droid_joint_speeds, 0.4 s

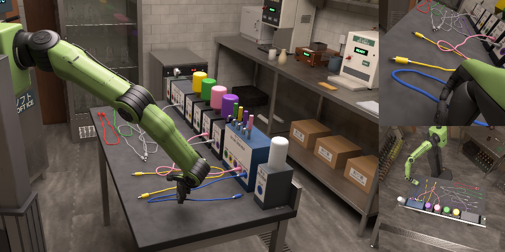R joints -60 60 46 58 58, 35 -595 39, -1 15 -99, 99 13 1, 0, tips 18 38 107, 19 53 108, 6 45 65, -10 42 57. Torso joints 859. Base. Camera -1051 -651 845, 91 2 -42, 4 -100 4

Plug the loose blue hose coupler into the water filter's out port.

[0.02, -0.12, 0.02, -0.15, -0.21, 1.00, 0.000, 0.000, 0.000, 0.000, 0.000, 0.000, 0.000, 0.000, 0.000, 0.000, 0.000, 0.000, 0.000, 0.000, 0.000, 0.000]
